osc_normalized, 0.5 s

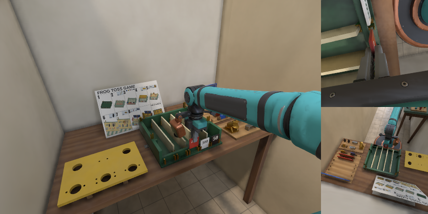R 395 -38 897, 0 0 -100, -100 2 0, 4. Base. Camera -72 333 1354, 83 -36 -43, -43 -90 -6

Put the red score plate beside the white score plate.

[-0.001, 0.000, -0.169, 0.000, 0.000, 0.000, 1.00, 0.000, 0.000, 0.000]
